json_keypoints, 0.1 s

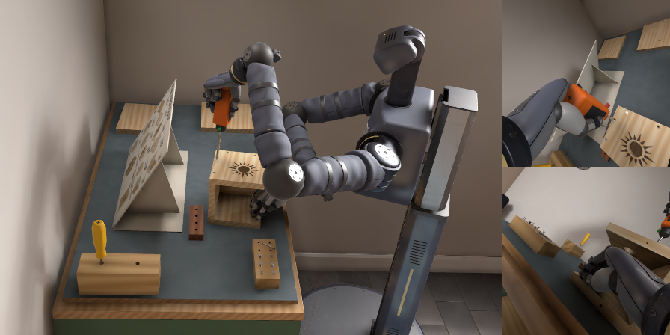R 350 268 38, 41 63 -66, 35 56 75, 0, tips 14 53 121, 22 57 126, 3 56 127, -12 51 122, -28 49 109. L 496 229 329, 6 3 -100, -92 38 -4, 33, tips 29 -21 124, 22 -73 125, 5 -67 124, -10 -43 56, -22 -42 51. Base. Camera 60 1582 1093, 20 -81 -55, -95 -29 8
{"right": {"points": [300.8, 192.3, 117.4, 346.8, 262.4, 30.9, 353.8, 273.5, 46.0], "thumb": [13.9, 52.8, 120.9], "index": [22.2, 56.7, 126.4], "middle": [2.8, 55.7, 127.2], "ring": [-12.3, 50.8, 122.3], "little": [-27.9, 49.2, 109.2]}, "left": {"points": [489.3, 225.3, 448.8, 471.3, 238.8, 328.0, 520.7, 218.6, 330.2], "thumb": [28.6, -21.1, 123.7], "index": [22.3, -72.6, 125.4], "middle": [5.3, -66.5, 123.7], "ring": [-9.9, -43.0, 55.7], "little": [-21.9, -42.1, 50.7]}, "base": [0.0, 0.0, 0.000]}

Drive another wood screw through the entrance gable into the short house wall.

{"right": {"points": [304.2, 195.1, 109.2, 348.2, 264.2, 21.0, 355.5, 275.5, 35.8], "thumb": [15.9, 51.1, 121.8], "index": [21.2, 50.4, 124.2], "middle": [3.9, 47.6, 124.0], "ring": [-12.7, 48.3, 120.8], "little": [-27.8, 49.2, 109.2]}, "left": {"points": [496.5, 227.0, 429.8, 482.5, 239.1, 309.7, 518.0, 224.1, 310.2], "thumb": [19.6, -53.8, 113.5], "index": [20.9, -53.4, 120.4], "middle": [5.4, -54.3, 119.6], "ring": [-10.0, -43.1, 55.6], "little": [-21.2, -41.3, 51.3]}}
